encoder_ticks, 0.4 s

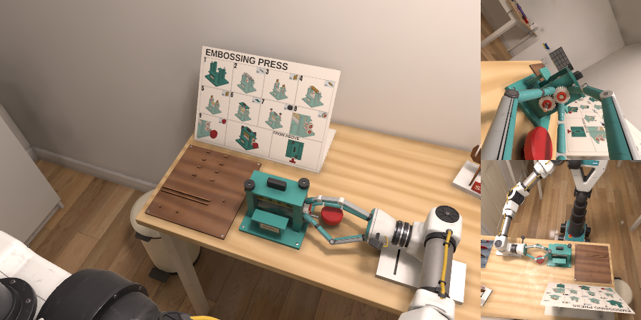R joints 39 47 -39 63 147 -92 -39, 535 -189 87, -9 100 0, 86 8 50, 30, tips 0 -20 198, 19 12 199, -19 12 199. Torso joints 373. Base. Camera -16 -380 936, 55 37 -75, 47 -88 -9
2494,2577,1601,2765,3717,1005,1608,30,0,-20,198,19,12,199,-19,12,199,373,0,0,2048

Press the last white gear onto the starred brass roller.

2495,2576,1601,2761,3716,1002,1608,44,0,-30,199,26,15,199,-27,16,199,373,0,0,2048
